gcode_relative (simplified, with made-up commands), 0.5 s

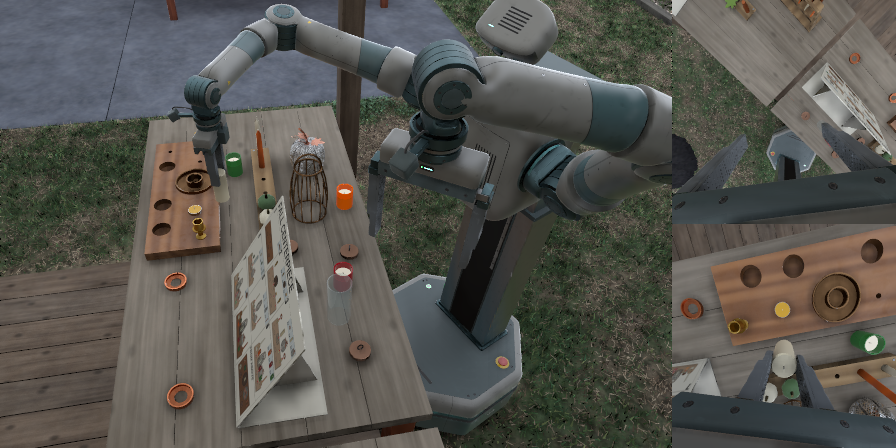R 621 -419 158, 0 1 -100, -68 -73 -1, 39. L 581 319 521, 0 0 -100, 50 -87 -1, 128. Base. Camera 980 686 1065, -41 -59 -70, -83 55 2

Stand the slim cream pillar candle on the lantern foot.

T1 G91 G1 X13.7 Y-106.0 Z1.3 A0.0 B-0.1 C0.6 S29.0
T2 G91 G1 X0.0 Y0.3 Z-0.1
